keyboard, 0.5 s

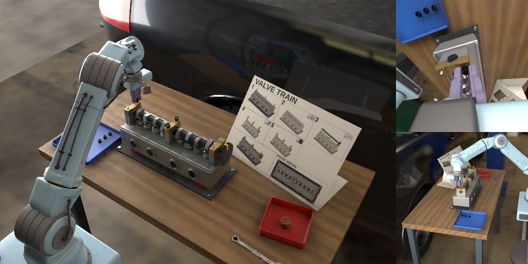R -230 836 1189, 0 100 0, 63 0 77, 12. Base. Camera 1030, 0 64 77, 100 0 0

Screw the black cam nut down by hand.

> a2 w6 e58 x12
